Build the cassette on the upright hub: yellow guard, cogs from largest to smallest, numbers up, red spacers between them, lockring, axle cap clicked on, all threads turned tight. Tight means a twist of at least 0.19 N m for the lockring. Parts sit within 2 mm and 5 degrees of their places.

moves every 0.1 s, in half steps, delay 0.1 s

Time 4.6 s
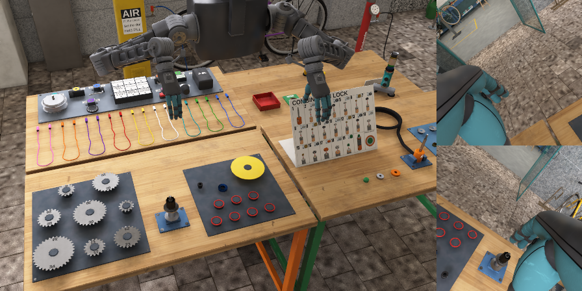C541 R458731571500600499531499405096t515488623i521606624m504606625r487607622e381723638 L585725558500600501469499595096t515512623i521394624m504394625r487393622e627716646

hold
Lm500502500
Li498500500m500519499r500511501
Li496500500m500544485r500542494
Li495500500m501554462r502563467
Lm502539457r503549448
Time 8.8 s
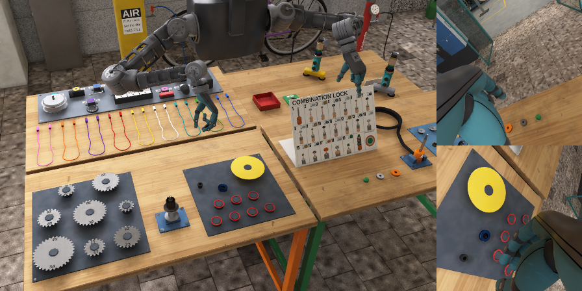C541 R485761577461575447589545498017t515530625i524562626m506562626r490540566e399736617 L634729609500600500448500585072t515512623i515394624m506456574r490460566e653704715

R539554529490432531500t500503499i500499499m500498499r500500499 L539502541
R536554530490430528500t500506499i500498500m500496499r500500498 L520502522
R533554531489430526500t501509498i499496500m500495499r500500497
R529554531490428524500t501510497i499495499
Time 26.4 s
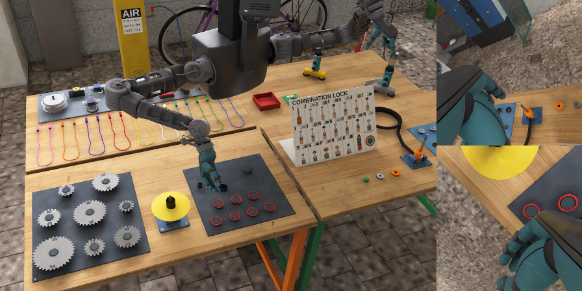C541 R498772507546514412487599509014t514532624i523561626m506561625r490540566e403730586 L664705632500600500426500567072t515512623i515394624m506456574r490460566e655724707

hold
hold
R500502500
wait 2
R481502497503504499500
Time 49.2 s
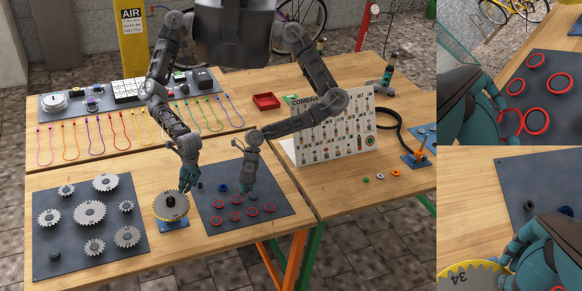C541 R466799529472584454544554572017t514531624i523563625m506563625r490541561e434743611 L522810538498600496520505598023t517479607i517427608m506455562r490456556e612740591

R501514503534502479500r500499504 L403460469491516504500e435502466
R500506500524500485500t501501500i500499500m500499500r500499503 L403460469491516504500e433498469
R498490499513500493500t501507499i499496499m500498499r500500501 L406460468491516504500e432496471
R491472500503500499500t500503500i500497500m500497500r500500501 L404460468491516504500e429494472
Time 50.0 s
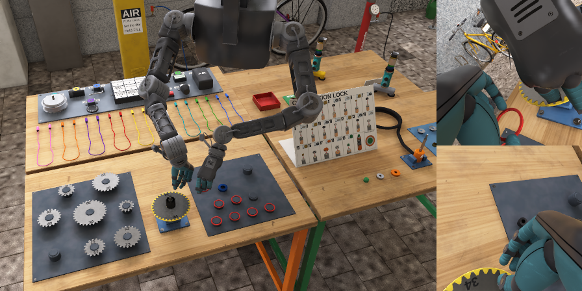C541 R456794530477590464548543577011t515535624i523561625m506561625r490540566e430738609 L481794524491598485541517590023t517479607i517427608m506455562r490456556e583738580

R393506507480504512500t500497501m500500501 L403462469491516504500
R393516507479504514500i500501501m500500501 L408466469492514503500
R393522505479502514500 L417482472492512503500
R396528504482502513500 L435502477494510503500
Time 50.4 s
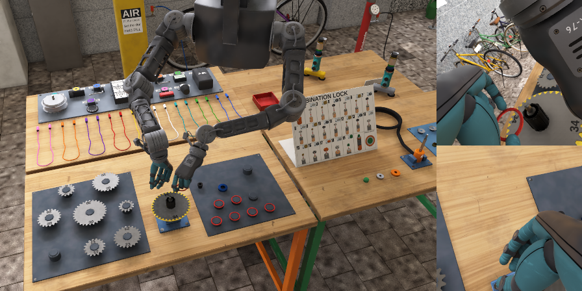C541 R433797531467582452545558568015t515532625i524562626m506561625r490540566e414740619 L462787518487597481549523584023t517479607i517427608m506455562r490456556e566734578

R398530505480504512500 L464524488
R397532507479504514500e456514549 L488534496
R395530506479504514500 L500526500
R396530504480502512500
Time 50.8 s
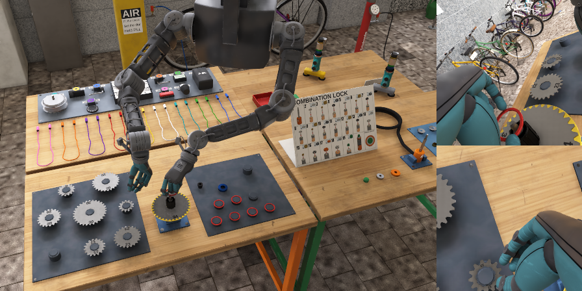C541 R411803532458571443541571558014t515532625i523561626m506561625r490540566e405743628 L457793516485597480551525582023t517479607i517427608m506455562r490456556e560736580

R402528502480502512500 L500500500
R410526504483504511500
R432522505486502509500
R451514503492502507500
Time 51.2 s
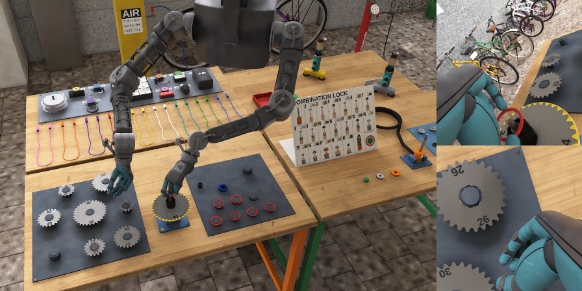C541 R392807532452560436536580548014t515532625i523561626m506561625r490540566e399743636 L457793516485597480551525582023t517479607i517427608m506455562r490456556e560736580

R475506500495500504500
R491502500
hold
hold
hold
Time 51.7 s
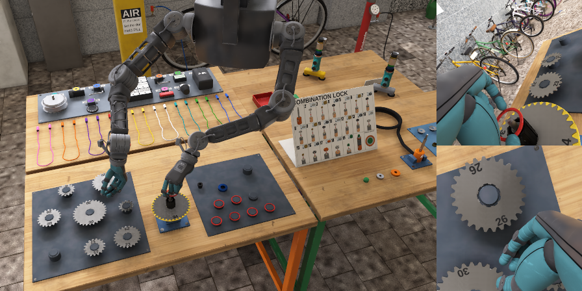C541 R389808532451557434534582546014t515532625i523561626m506561625r490540566e398743637 L457793516485597480551525582023t517479607i517427608m506455562r490456556e560736580

hold
L499498497
hold
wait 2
R496512495 L499514497503500499500
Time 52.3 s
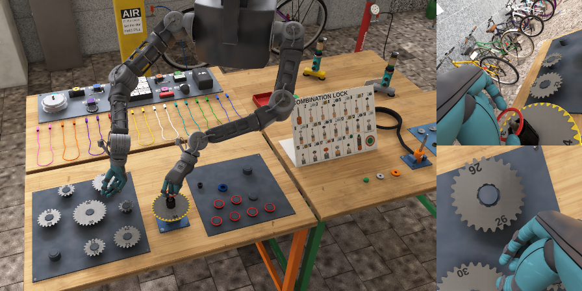C541 R389808532451557434534582546014t515532625i523561626m506561625r490540566e398743636 L457792516485597480551525582023t517479607i517427608m506455562r490456556e560736580

R490524493 L498526495504500497500
R488532489 L497526494504500497500t499494498
R485530485498500499500 L497518494504500497500
R484522483 L498510495
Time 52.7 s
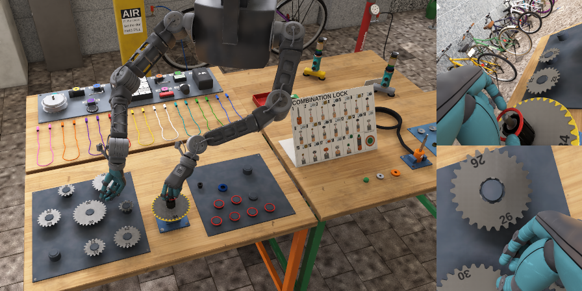C541 R386814530451558434534582546014t515532625i523561626m506561625r490540566e402744634 L457797515487598482551522583023t516479607i517427608m506455562r490456556e556736582

R484512483t500506500i500494500m500495500
R487506482
R489504483t500506500i500499500m500494500
R492502489t500506500m500501500
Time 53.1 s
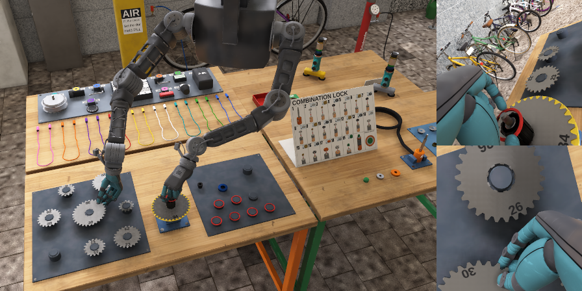C541 R384816527451557434535582546004t515538625i524557626m506557626r490540566e405744630 L456797514487598483551522583023t516479607i517427608m506455562r490456556e556736582

Rt500505500
Rt501508496i499493498m500495497r500500499
R500500500t502515493i498488496m499488495r500500497
Rt503522489i497485494m499485493
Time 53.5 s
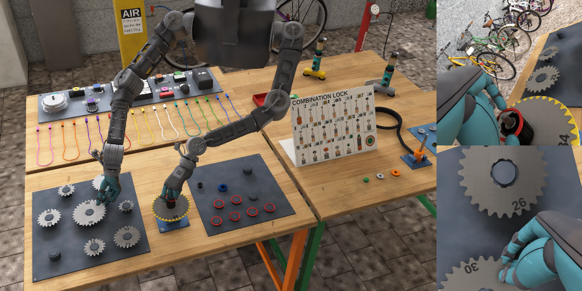C541 R383816526451557434535582546000t515541624i523556625m506556625r490540565e405744629 L456797514487598483551522583023t516479606i517427608m506455562r490456556e556736582

R500500500499500502500i498488495m499488494r500500497
R500498500495502506500i498489496m499489495r500500497
R499496502488502510500r500500497
R499490502482500513500t502521490r500500497
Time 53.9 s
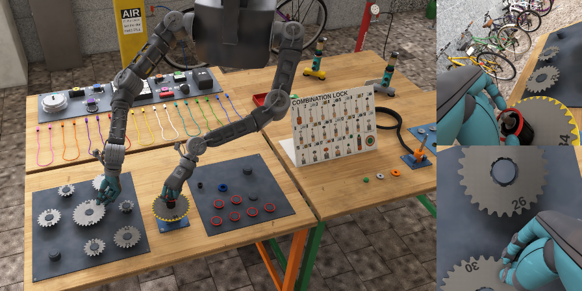C541 R383815526449552432532585542000t515542623i523555625m505554625r490540561e404744631 L457797514487598483551522583023t516479606i517427608m506455562r490456556e556736582

R499486502478500516500
R499484497475500516500r500501497
R500482496475500518500
R499476497475498518500
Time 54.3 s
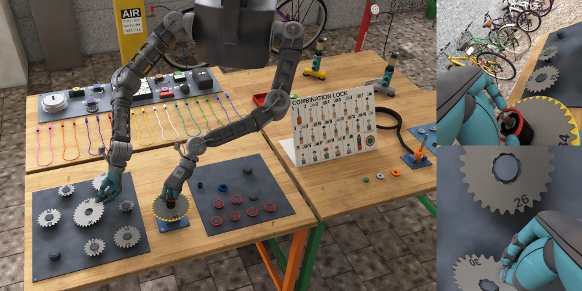C541 R382811525443534425521594527000t515542623i523554625m505553624r490541558e400746637 L457798514487598483552522583023t516479606i517427608m506455562r490456556e556736582

R501472498477498517500t502522490m500492496r500501499
R498464499485500512500
R500460500490500506500
R498460499r500501499
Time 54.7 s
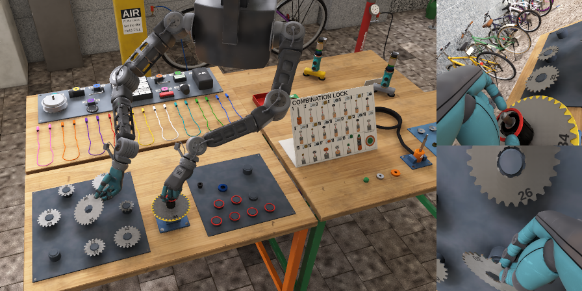C541 R383804525441520421512598515000t515541624i523554625m505553624r490542557e397746641 L457797514487598483551522583023t516479606i517427608m506455562r490456556e556736582

R498466499
R499478497
hold
hold
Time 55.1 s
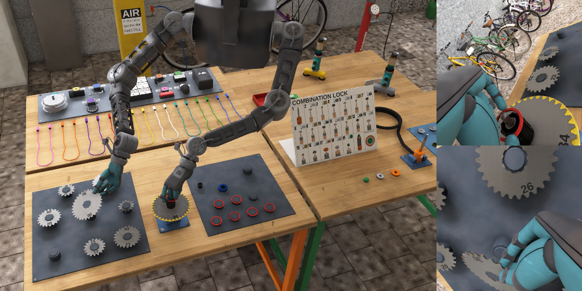C541 R382799525441519421512598515000t515541624i523554625m505553624r490543556e396744642 L457797514487598483551522583023t516479606i517427608m506455562r490456556e556736582

R502500501499500502500
hold
hold
L498502499499502502500
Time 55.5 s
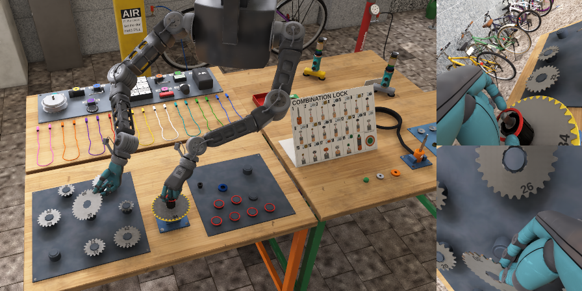C541 R382799525441519421511598515000t515541624i523554625m505553624r490543556e396745642 L457798514487598483551522583023t516479606i517427608m506455562r490456556e556736582

L497506501498502504500
L496506498
L496502495
L495500493
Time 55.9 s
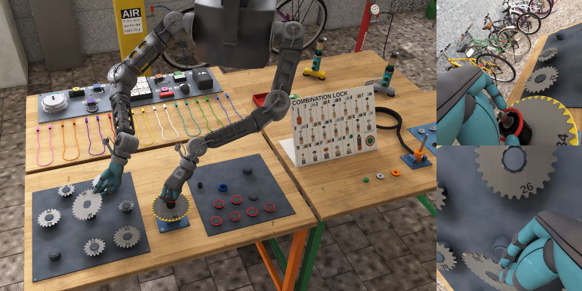C541 R383799525441519421511598515000t515541624i523554625m505553624r490543556e396745642 L456798514485597482552523582023t516479606i517427608m506455562r490456556e555737582

Rt501523489m500493497 L497500492
hold
hold
hold
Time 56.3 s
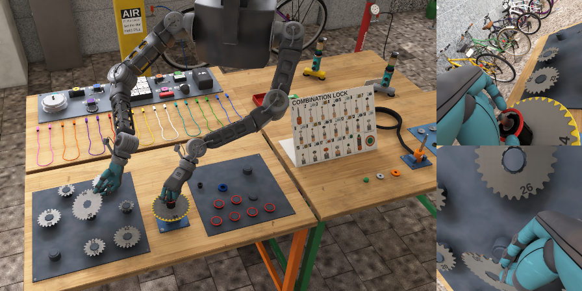C541 R383799525441519421511598515000t515541624i523554625m505553624r490543556e396745642 L456799513486597482552523582024t516480607i517427608m506455562r490456556e554737582

L497500496510500494500
L498502495520498488500
L496502495524498485500
L497502496524500485500
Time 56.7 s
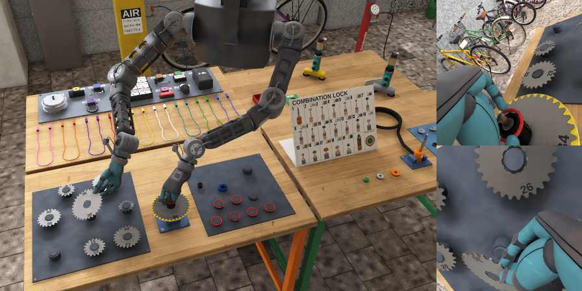C541 R382799525441519421511598515000t515541624i523554625m505553624r490543556e396745642 L456799513492599493552510585024t516480607i517427608m506455562r490456556e549733583

L498502499516500491500
L501504503t501495499i501505498
L501508503t500498500i500502500
L502510501t500501500i500499500
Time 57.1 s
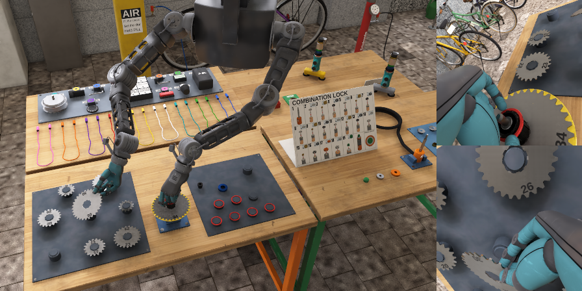C541 R382799525441519421511598515000t515541624i523554625m505553624r490543556e396745642 L456800514497600500553502585024t516479607i517427608m506455562r490456556e544732584

Lt499504500i500497500
L499502502t499505500i500496499
Li499497500
R503498499 L500498500
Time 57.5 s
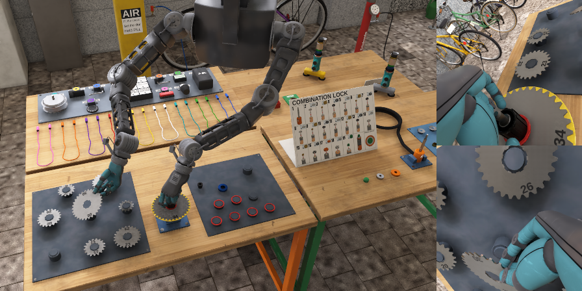C541 R382799525441519421511598515000t515541624i523554625m505553624r490543556e396745642 L456801514497600500553502585030t515484607i516423607m506455562r490456556e544732584

R518494500 L500484500i500499500e509488491
R539490498 L498466499e516474483
R567484497502500501500 L499444497m500501504r500502503e521464477
R590478496t500523489m500494497 L507434499t501500500m500502507r500501505
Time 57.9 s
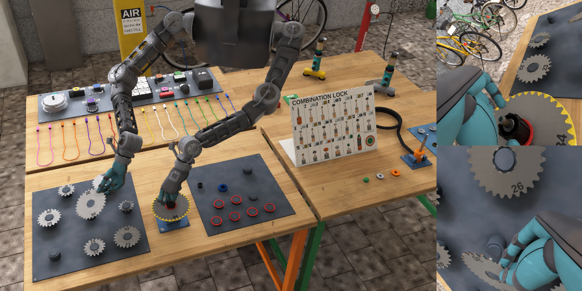C541 R390797525441519421511598515000t515541624i523554625m505553624r490543556e397746641 L456795514496600500552502585030t515484607i516423607m506455563r490457557e547728581

R604474496501500503500 L541446504m500502507r500501505
R607474498501502503500 L579472505m500500506r500501505
R612474498501502503500 L605504506501500498500m500500505r500501504
R613472496501500503500 L609526508r500501504
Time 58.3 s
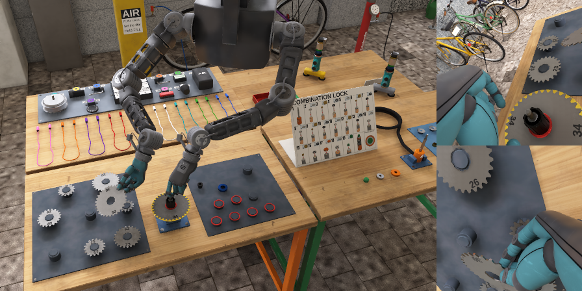C541 R412792524441519422510598516000t514542624i523554625m505553624r490543556e404748635 L469788515497600499553502585030t516484607i516422607m506456572r490459564e565727575

R608472496501500503500 L609536508501500498500
R610474497 L609536508
R612474498501500503500 L609534508501500498500
R611472495 L609536508e594504518
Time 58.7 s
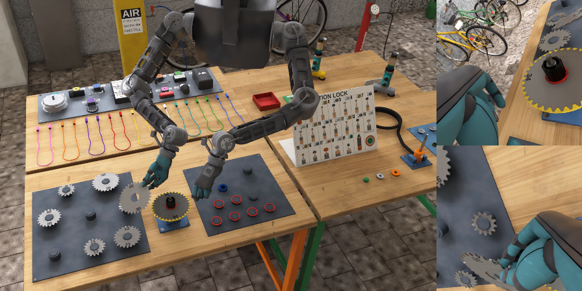C541 R435786524440519422508598517000t514542624i523553625m505553624r490543556e414751627 L492795517498600500552501585030t516484607i516422607m506457574r490459566e586731577

R608472496501502503500 L609536508501500498500
R606476497501502503500 L609536508
R594490498 L605534508499500497500
R575508499502500501500 L596530507
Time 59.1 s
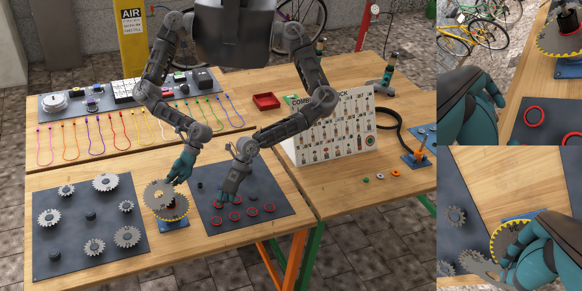C541 R457782523440519423507598518000t514542624i523553625m505553624r490543556e428751619 L515802518499600499552501585030t516484607i516422607m506457574r490459566e605731582

R541526499 L573524507501502498500
R513534500 L550518504
R497526501 L524508501
hold
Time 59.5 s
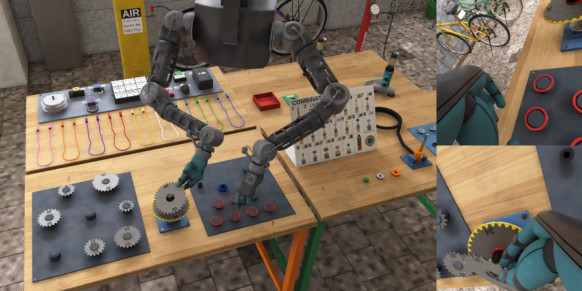C541 R462788523439519423507598519000t514542624i523553625m505553624r490543556e433752618 L526806519500600500553500585030t516484607i516422607m506457574r490459566e613731586

L501500498
Le498494495
hold
hold
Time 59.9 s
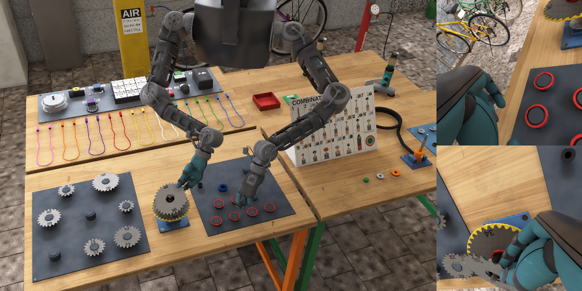C541 R462788523439519423507598519000t514542624i523553625m505553624r490543556e433752618 L526806519500600500553500585030t516484607i516422607m506457574r490459566e613730586

hold
hold
R496504498499496502500
R495508497499494502500
R497514501500494500500
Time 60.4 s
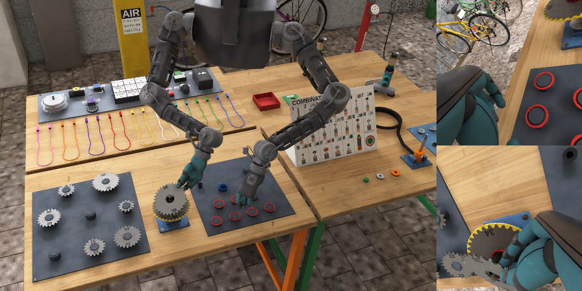C541 R462789522441518421506598519000t514542624i523553625m505553624r490543556e432753619 L526806519500600500553500585030t516484607i516422607m506457574r490459566e613730586

R503516504
R505516507
R507514508
R507512508
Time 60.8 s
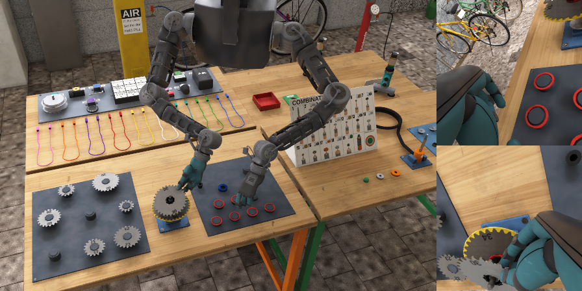C541 R462792524442519421506598519000t514542623i522553625m505554624r490543556e432754620 L526806519500600500553500585030t516484607i516422607m506457574r490459566e613730586

R505508507
hold
R503502504
hold
